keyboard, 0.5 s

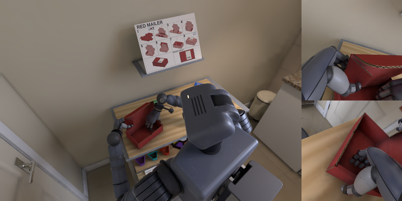R -31 907 692, 7 100 6, -75 9 -65, 60, tips 15 9 125, 21 84 126, 4 85 125, -12 85 122, -28 87 109. L -205 799 647, 54 62 57, 73 0 -69, 26, tips 14 -14 124, 21 -56 126, 4 -54 126, -13 -55 122, -28 -59 109. Base. Camera 940, -5 69 73, 100 7 0

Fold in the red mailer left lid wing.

R> x1 L> w1 x26 thumb 3 -41 -13 index -1 19 -9 middle 1 9 -6 ring 1 6 -2 little 0 7 0
